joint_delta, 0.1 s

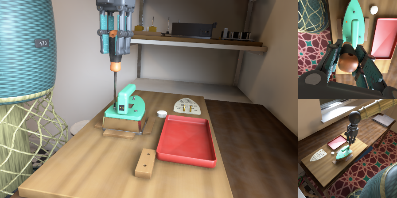R joints 140 38 51 128 -61 -66 -12, 547 -114 240, 0 0 -100, 99 -14 0, 31. Torso joints 548. Camera 798 -593 280, -29 90 -31, 94 32 5

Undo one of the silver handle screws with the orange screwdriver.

R462519542499476469241495 T499
